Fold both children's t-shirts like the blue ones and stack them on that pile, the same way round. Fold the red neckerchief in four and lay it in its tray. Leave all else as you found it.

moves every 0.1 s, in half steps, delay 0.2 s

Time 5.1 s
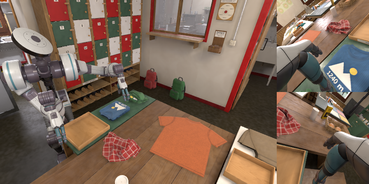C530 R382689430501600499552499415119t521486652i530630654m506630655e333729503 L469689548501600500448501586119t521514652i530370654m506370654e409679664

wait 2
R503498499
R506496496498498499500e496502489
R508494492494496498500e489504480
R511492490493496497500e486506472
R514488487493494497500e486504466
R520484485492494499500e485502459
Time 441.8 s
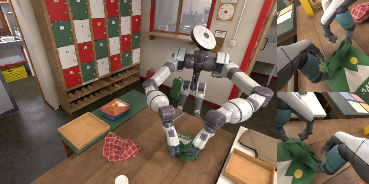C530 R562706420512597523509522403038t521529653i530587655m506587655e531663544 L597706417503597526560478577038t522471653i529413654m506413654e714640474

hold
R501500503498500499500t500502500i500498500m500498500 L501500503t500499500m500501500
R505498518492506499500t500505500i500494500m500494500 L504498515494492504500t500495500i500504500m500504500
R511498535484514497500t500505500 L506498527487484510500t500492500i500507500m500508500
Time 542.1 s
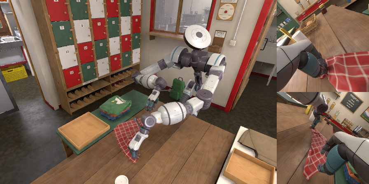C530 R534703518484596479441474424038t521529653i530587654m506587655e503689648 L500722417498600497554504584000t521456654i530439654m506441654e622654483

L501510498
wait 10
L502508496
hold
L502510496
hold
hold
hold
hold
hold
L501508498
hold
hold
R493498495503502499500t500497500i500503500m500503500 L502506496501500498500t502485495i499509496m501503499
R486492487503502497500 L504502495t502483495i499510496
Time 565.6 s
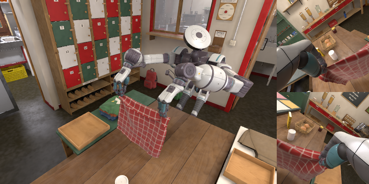C530 R477630463494599492436490424000t520546654i529561654m506560655e502620595 L538630411494600493565510576000t520454654i529437655m506442653e663615464

hold
hold
hold
hold
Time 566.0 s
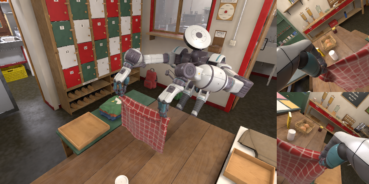C530 R477630463494599492436490424000t520546654i529561654m506560655e502620595 L538631411493599492564510576000t520454654i529437655m506442653e664616464

R498500499
R496498498
hold
hold
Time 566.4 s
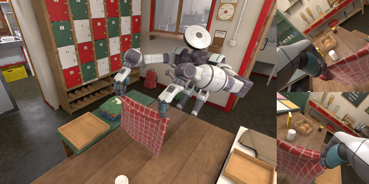C530 R477630463494599492436490424000t520546654i529561654m506560655e502620595 L538630411493599492564510576000t520454654i529437655m506442653e664616464

hold
hold
hold
R504506506 L503506503
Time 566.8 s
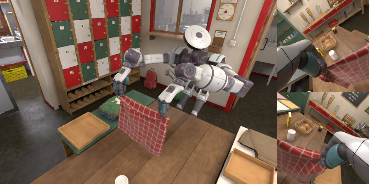C530 R477630462494599492436490424000t520546654i529561654m506560655e503620595 L538630411493599492564510576000t520454654i529437655m506442653e664616464

R509512510 L507512509
R514522517 L516522518
R522530525e484518532 L521530527
R527540533502500501500e481522540 L529538534
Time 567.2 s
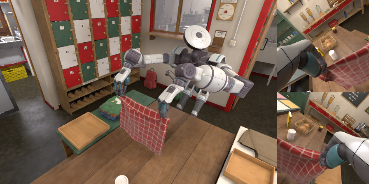C530 R478631464493599492436489424000t520546654i529561654m506560655e502621597 L538632412493599492564510576000t520454654i529437655m506442653e665616464

R532540538e481524540 L532540538
R535548541e481528540 L535548539
R535542541500500500500 L534542538500502500500
R535542541 L535540541
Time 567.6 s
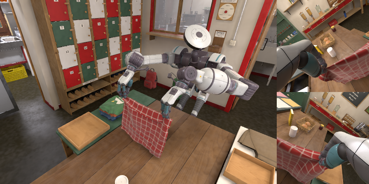C530 R483639470493599492436489424000t520546654i529561654m506560655e498626604 L544639419493599492564511576000t520454654i529437655m506442653e674620462

R534540543500500500500 L536540542499500502500
R536538542 L537538544e548516499
R538538543500500500500 L538540543e546512500
R537536544 L536538542e543512501
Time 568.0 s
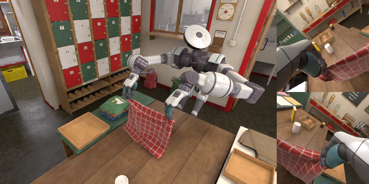C530 R490648479492599491436488424000t520546654i529561654m506560655e494632613 L551648427492599490565512575000t520454654i529437655m506442653e684626461

R536540544500500500500 L536540542500500500500e545518502
R536538542 L536538544e542514503
R537540544500500500500 L538540543500500500500
R538538543 L538538543
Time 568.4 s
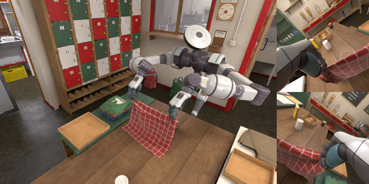C530 R498656488491599490436487425000t520546654i529561654m506560655e492637622 L559656436491599490564513575000t520454654i529437655m506442653e694629462

R536540542500500500500e494514534 L536540542499500502500
R536542542499500502500 L536540542
R534540543 L536540542
R536540542500500500500 L536540542500500500500
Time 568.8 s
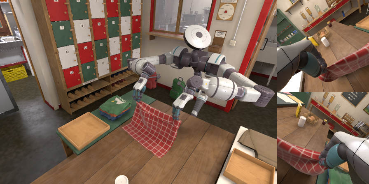C530 R506665497491599489436486425000t520546654i529561654m506560655e490642630 L567665445490599489564515575000t520454654i529437655m506442653e703633463

R536540542500500500500 L536540542e538510508
R536540542500500500500 L536542542500500500500e535508509
R536540544500500500500 L536538542499500502500e537510510
R536540544500500500500 L536540544e533514510
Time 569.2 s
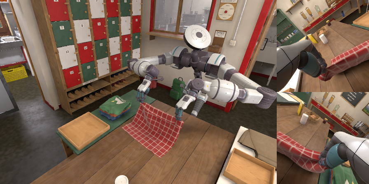C530 R513672505489599488436484425000t520546654i529561654m506560655e490646637 L574672453490599488564516575000t520454654i529437655m506442653e712636464

R538540543499500502500 L537540544500500500500e533514510
R536536542 L536536544e531510509
R537538544 L538536543
R537536544 L537536544500500500500
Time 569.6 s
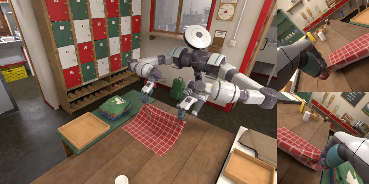C530 R521681515488598487436482425000t520546654i529561654m506560655e490650644 L582681463489599487564517575000t520454654i529437655m506442653e719639466

R539536545e502514525 L539536545
R539534545e501510522 L539534545
R537532544e501512522 L537532544
R535530541e503516519 L535530541
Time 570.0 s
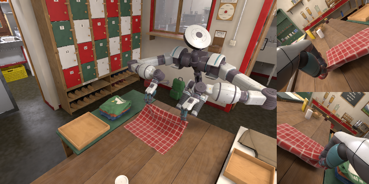C530 R530689524488598487436482425000t520546654i529561654m506560655e490655649 L590689473488598487564518575000t520454654i529437655m506442653e726641469

R531522535e503510514 L531524535
R524518526e502510510 L522518525
R513512514 L513510514
R506506507 L506504507
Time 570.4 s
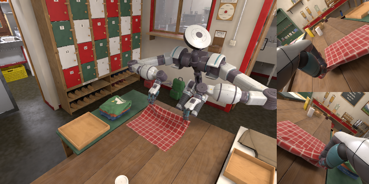C530 R536695532488598487436482425000t520546654i529561654m506560655e491657653 L597695481488598487564518575000t520454654i529437655m506442653e731643471

hold
R500500500
hold
hold
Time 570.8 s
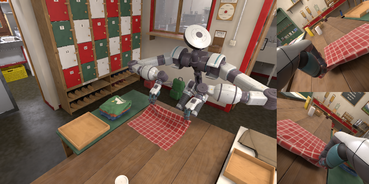C530 R539697535488598487436483425000t520546654i529561654m506560655e491658654 L600697483489598487564517575000t520454654i529437655m506442653e732643472

hold
L498500499
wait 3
R495496496 L497498497
R491492492 L491492492
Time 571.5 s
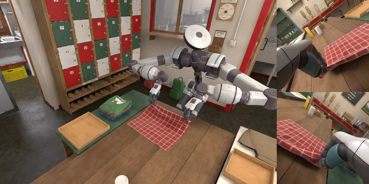C530 R539697535488599487436483425000t520546654i529561654m506560655e491658654 L599697483489599487564517575000t520454654i529437655m506442653e732643471

R482484486497502501500 L481486483498502499500
R474480480 L474482476497502501500
R468476473497502501500 L468480469499502502500
R463478469e498486490 L465478465499502502500
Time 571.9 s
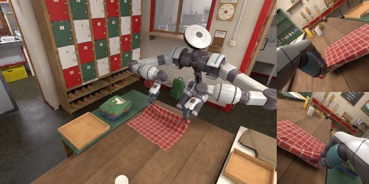C530 R537695534488598487436482426000t520546654i529561654m506560655e491658654 L597695482489598487564517575000t520454654i529437655m506442653e731643471

R462482466497502501500e496484489 L462480462497502503500e476490490
R462486466497502501500 L461486464497504503500
R461490468497502503500 L461490464
R461494468 L463494464497502501500
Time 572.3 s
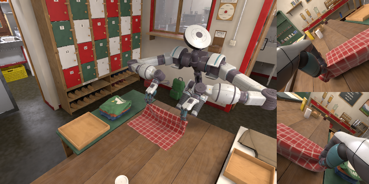C530 R529690526487598486435481427000t520546654i529561654m506560655e490655652 L589690473487598485565520573000t520454654i529437655m506442653e726642469

R462502466497502503500 L463500464497502503500
R462506466e499498491 L461506464
R463514464497500503500 L462512462497500503500
R461516464495500502500 L461514464496500505500
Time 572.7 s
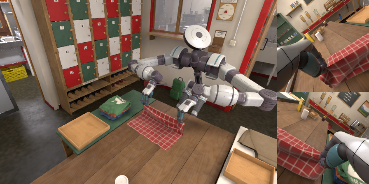C530 R520690519485598484434479428000t520546654i529561654m506560655e490655649 L581690466486598484567521572000t520454654i529437655m506442653e720643467

R463522464495500502500 L461520464e472508494
R462522466497500503500 L461522464497500503500e470506494
R466526468497500503500 L462524466496500505500
R468526469497500503500 L466528468
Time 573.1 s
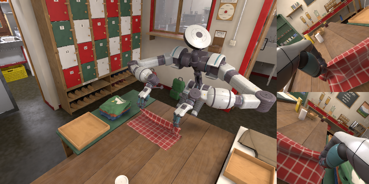C530 R512693511484597482434476429000t520546654i529561654m506560655e491656647 L572693458484597483566523571000t520454654i529437655m506442653e714645466

R471528470496500505500 L470528469496500505500
R472532473494500504500e503512493 L471532472496500505500
R474538476494500504500 L474540476496500505500
R473538477 L474540476496500505500
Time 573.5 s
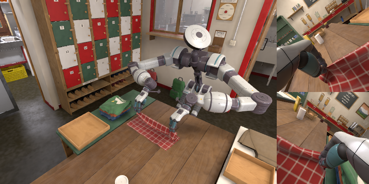C530 R506699505482596480435473429000t520546654i529561654m506560655e492659644 L565699451482596480566527571000t520454654i529437655m506443653e708648465

R478540480497500503500 L477540477e480516500
R482534481 L480536481497500503500
R488526488497500503500 L485524489497500503500
R492516494 L494518493
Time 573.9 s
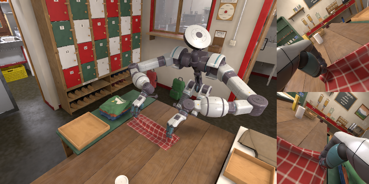C530 R500707500480596478435470430000t520546654i529561654m506560655e493662642 L560707446480596478565529570000t520454654i529437655m506443653e704652465

hold
R500500500
L500500500
hold
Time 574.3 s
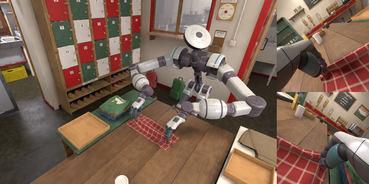C530 R499710498479595477436469430000t520546654i529561654m506560655e493665642 L558710444479595477565531570000t520454654i529437655m506443653e702654465

L500500500
R501498503 L501496503
R505492504 L505492504
R511484509 L511484509
R515478515503500499500 L515478515501500498500
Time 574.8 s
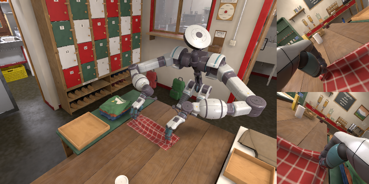C530 R499710499479595477436469430000t520546654i529561654m506560655e493665642 L558710445479595477565531570000t520454654i529437655m506443653e702654465

R520474519 L520472519
R522470520e493480510 L521470522503500499500
R523470523503498499500 L524470521503498499500
R523470523503498497500 L524470521503498497500e518478499
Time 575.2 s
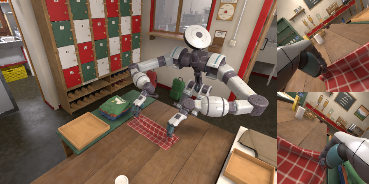C530 R503705502480595478435470430000t520546654i529561654m506560655e493663643 L562705448480595478565530570000t520454654i529437655m506443653e705653465

R525472524503500497500 L523472523e518478499
R525472522 L523472523
R525472524503500499500 L525472524503500499500
R525470524503500497500 L527470523503500497500
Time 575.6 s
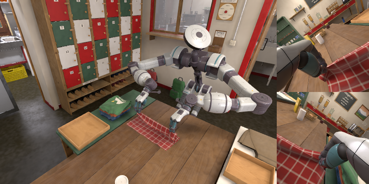C530 R508699507481596479436471429000t520546654i529561654m506560655e492659646 L567699453481596479565528571000t520453654i529437655m506443653e709649465

R525468524 L526468524
R525470524 L526468524502500496500i500512495
R526472524503500499500e496482505 L525472524
R526474524503500497500e496480505 L526474526503500497500
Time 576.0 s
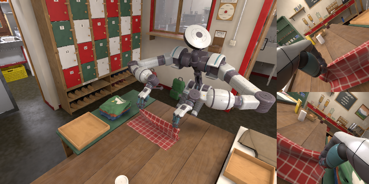C530 R513692512482596480435473429000t520546654i529561654m506560655e491657648 L573692458482596480565527571000t520453654i530437655m506443653e713646466

R528480525e498486506 L526480524
R529486528 L528486525
R530494531503500499500 L530496531
R533500534 L533500534e525490507
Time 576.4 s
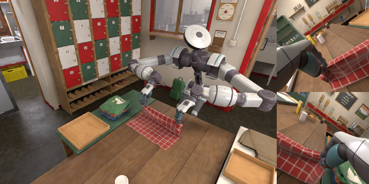C530 R518688517483597481435474428000t520546654i529561654m506560655e490654649 L577688463483597481565525572000t520453653i531437655m506443653e718643466

R537506536 L537506536501500498500
R535510535 L537508536
R526512526 L528512527
R515514515500500500500e501504507 L515514515500500500500
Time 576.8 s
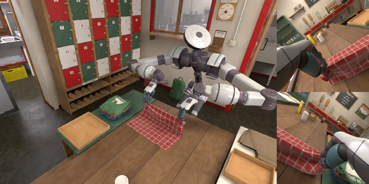C530 R526688525483597482435475428000t520546654i529561654m506560655e490655652 L585688471483597482565525572000t520453653i531437655m506443653e723642468

R503522503497500501500e502504505 L503522503499500502500
R495528496497500503500 L495528496497500503500
R492526492 L492526492
R494516493499500502500 L492516492497500501500
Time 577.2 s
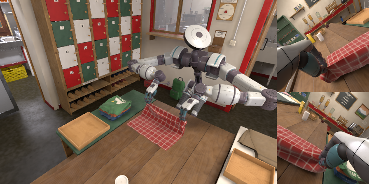C530 R529691528483597481435474428000t520546654i529561654m506560655e491656654 L588690473483597481565525571000t520453653i531437655m506443653e726643469

R495506496 L495508496499500502500
hold
hold
hold
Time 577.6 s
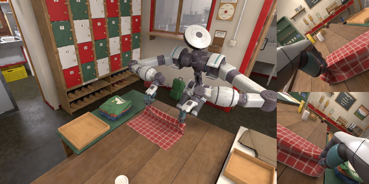C530 R527694526481596480435473429000t520546654i529561654m506560655e491658654 L587694472481596480565527571000t520453653i531437655m506443653e726646469

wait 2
R497500497 L497500497
R492500492497500501500 L492500492497500501500
R485500485497500503500 L485500485497500503500
R477502477496500505500 L477500477497500503500
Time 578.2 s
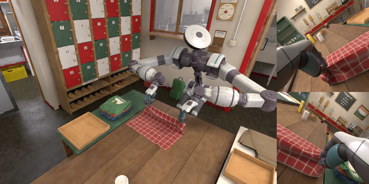C530 R527694526481596480435472429000t520546654i529561654m506560655e491658654 L586694472481596479565528571000t520453653i531437655m506443653e726646469

R471502470494502504500 L471500470496500505500e483500495
R470502469494502504500 L470500469494500504500
R469502471493500506500e501500494 L471500470493500506500
R472504473493500506500e500502496 L472506473495500507500
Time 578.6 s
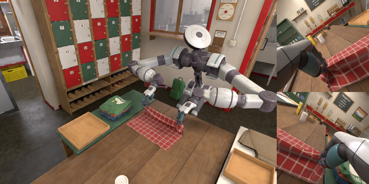C530 R522694521479595477436468430000t520546654i529561654m506560655e491659653 L581694466479595477564532570000t520453653i531437655m506443653e723646468

R474512476493500506500e502506496 L474514474495500507500
R475522476493500506500 L474522476493500506500
R475532478493500506500 L475532478493500506500
R475538478493500506500 L476538479493500506500
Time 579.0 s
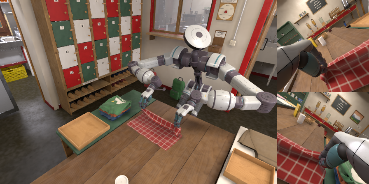C530 R517695515476593473437464432000t520546654i529561654m506560655e491660651 L576695461476593474563536569000t520453653i531437655m506443653e719648467

R476540479493500506500 L477540477493500506500
R478540480493500506500 L476540479493500506500e483520499
R477538477493500506500 L476538479495500507500
R476536479496500505500e505514493 L479534478495500507500
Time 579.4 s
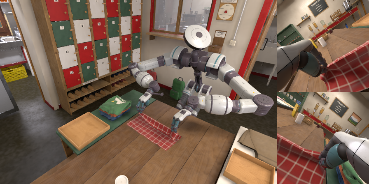C530 R511704510471591469438458433000t520546654i529561654m506560655e493664651 L570704455472591469561542567000t520452653i531437655m506443653e715653467

R477534477496500505500e503512493 L479534478495500507500
R477530477493500506500 L478532480494500504500
R480532481494500504500 L480530481494500504500
R483526484494500504500 L483526484496500505500
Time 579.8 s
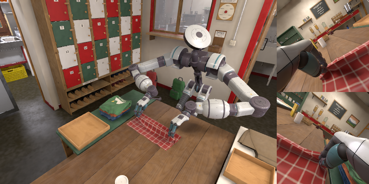C530 R506710506469589466440454435000t520546654i529561654m506560655e494668649 L566710451469589466560546566000t520452653i531437655m506443653e712658468

R488518488 L488518488
R492510492 L492510492497500503500
hold
R500502500499500502500
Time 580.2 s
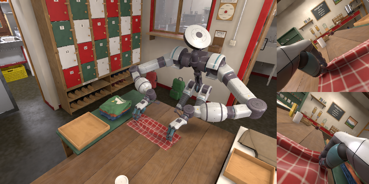C530 R502716502466587463441450436000t520546654i529561654m506560655e495672648 L562716448467587464559549564000t520452653i531437655m506443653e709662468

L500500500
hold
hold
hold
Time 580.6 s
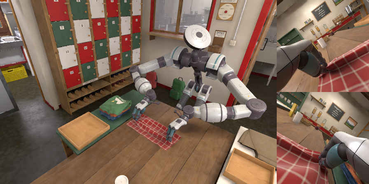C530 R502716501466586463441450437000t520546654i529561654m506560655e496672648 L562716447466586463558550564000t520452653i531437655m506443653e709663468

R497508501501498498500 L498508499503500499500
R496516500504498495500 L495516496506500496500
R493520497510498491500 L493518495509500493500
R494514493514500488500e494482484 L494514493514500488500e484482491
R493508495515500485500e493474482 L496508494517500486500e481472489
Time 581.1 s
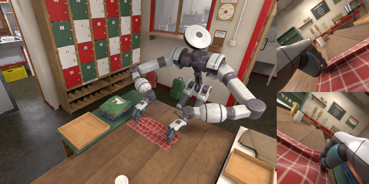C530 R502719502468588465441452435000t520546654i529561654m506560655e496672648 L561719447468588465559548565000t520452653i531437655m506443653e708663468

R495502496518500484500 L495504496518500484500
R495502496519500482500 L495502496519500482500
R496502494519500482500 L495502496519500480500
R496502494521500483500 L496500494519500480500
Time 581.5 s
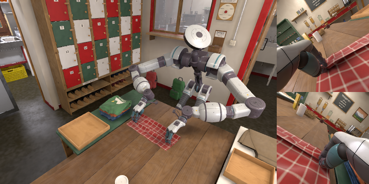C530 R501720501476594474437465431000t520546654i529561654m506560655e494668644 L560720446476594474563535569000t520452653i531437655m506443653e704659466

R497502497521500483500 L497500497521500483500
R497500497518500484500e495476476 L497498497518500484500
R497500497515500485500 L497500497514502487500
R497500497511500490500 L497500497511500490500e483482495
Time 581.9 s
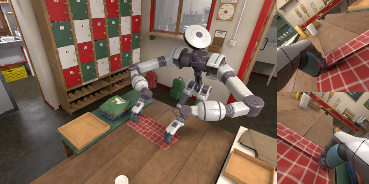C530 R501721501490599489433485427000t520546654i529561654m506560655e494664639 L560721446490599490567514573000t520452653i531437655m506443653e699654465

R496498498507500494500 L499500497507500494500
L500498500503500497500
hold
L500500500
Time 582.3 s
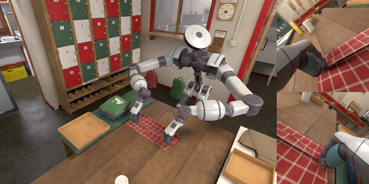C530 R500721500497600496433495426000t520546654i529561654m506560655e493661636 L560721446496600496568505574000t520452653i531437655m506442653e695651464

hold
R500502500
L500504500
R500504500 L500506500
R500506500 L500506500
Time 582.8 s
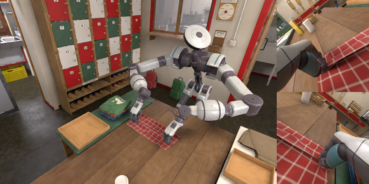C530 R500721500497600496433495426000t520546654i529561654m506560655e493661636 L560721446496600497567505574000t520452653i531437655m506442653e695651464

R500506500 L500506500
R500506500
hold
R500504500
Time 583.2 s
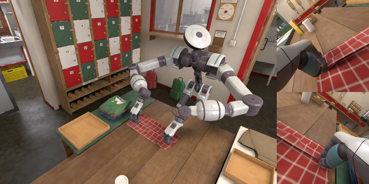C530 R501721500496600496433495426000t520546654i529561654m506560655e493662636 L560721446496600497567505574000t520452653i531437655m506443653e695651464

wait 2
R498504499t503516495i500492497m500498498 L499502497t502488496i498510497m500499500
R497504497t502505497i500504500m500508499 L497502497t502499498i498498499m499490501
R495504496t501492499i500516501m500514501 L496502494t501511500i499485500m499480502
R493504495t501488499i500516500m500518500 L494504493t501515501i499482501m500478502
R494502493t501486500i500520499m500515501 L494502493t501515501i500481500m500483501
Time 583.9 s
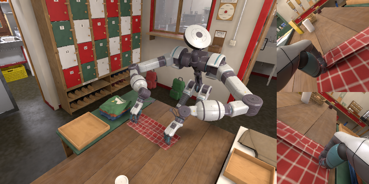C530 R500721500497600496433495426000t520545654i530562655m506563654e493662635 L560721446496600497568505574000t520452653i530435655m506438653e694651464

R496502494t501488500i500516499m500510500 L495500496t500508500i500492499
R498502495t501491500i500507500 L497500497t501505500i500498499
R497502497t501493500i500501500 L495500496
R496502494i500498500 L493500495
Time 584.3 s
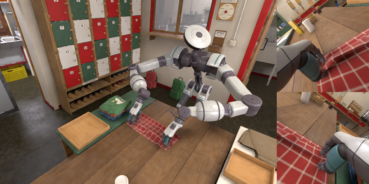C530 R499722499497600496433495426027t521534653i530582654m506581655e493662634 L559722444497600497567505574028t521466653i530417655m506418654e693652464

R496502494t500499500i501500500m500499499 L493502495
R497502497t500508499i500498499m500497499 L497504497
Rt501514499i500495499m500496499 L499506497t500499500
R498504499500500500500t501517497i500493498m500496499
